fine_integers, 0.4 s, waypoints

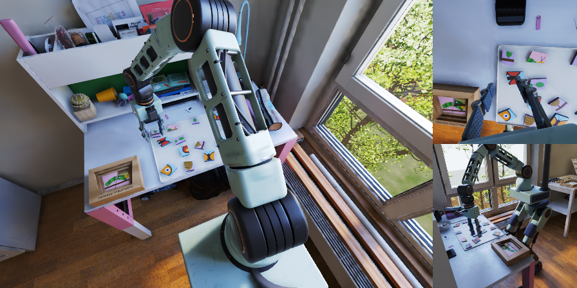R 557 168 80, -3 9 -100, 31 -94 -9, 57. Base. Head -22 55. Camera -13 108 728, 53 -21 -82, -37 -93 0
55691,16778,8009,-30094,-4876,287,5662,0,0,0,-3833,9602

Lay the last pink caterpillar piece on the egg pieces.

61338,9601,8036,-31064,3607,-27,5663,-11,25,1,-3839,9601
